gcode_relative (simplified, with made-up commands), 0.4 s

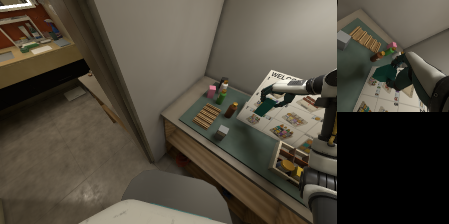R 537 -372 212, 17 -10 -98, 63 78 3, 37, tips 15 19 124, 23 70 126, 6 71 125, -10 42 56, -22 42 51. Base. Camera 95 10 594, 61 13 -78, 20 -98 -1

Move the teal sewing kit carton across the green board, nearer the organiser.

G91 G1 X-44.9 Y-12.6 Z-49.1 A-0.7 B0.2 C22.0 S22.0
